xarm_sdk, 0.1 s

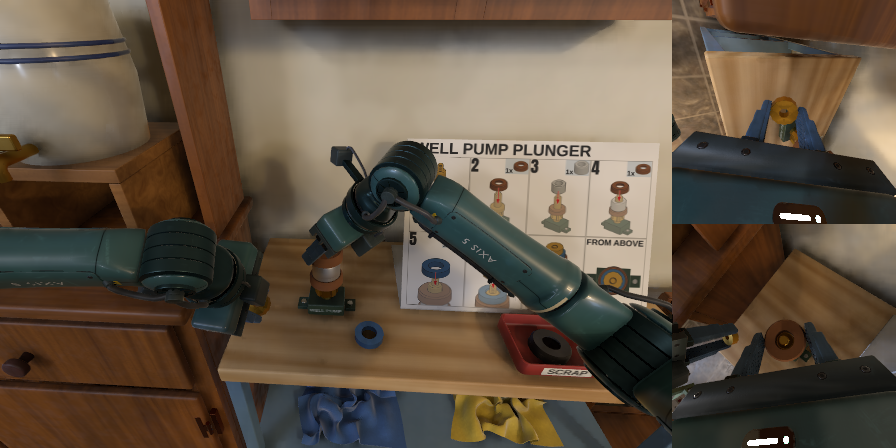R 528 47 131, 39 47 -79, 76 -65 0, 56. L 459 148 72, 52 -10 -85, 84 -11 53, 35. Base. Camera 118 5 443, 84 5 -54, 6 -100 0
right.set_servo_cartesian([528.3, 47.0, 130.5, -179.7, -37.6, 49.3])
right.set_gripper_position(434)
left.set_servo_cartesian([458.7, 147.8, 72.0, 148.0, 1.5, 81.4])
left.set_gripper_position(269)
base.move(0.0, 0.0, 0.0)

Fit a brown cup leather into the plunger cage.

right.set_servo_cartesian([528.4, 47.1, 121.3, -179.7, -37.6, 49.4])
right.set_gripper_position(357)
left.set_servo_cartesian([458.9, 147.9, 72.3, 147.9, 1.5, 81.4])
left.set_gripper_position(0)
base.move(0.0, -0.1, 0.0)
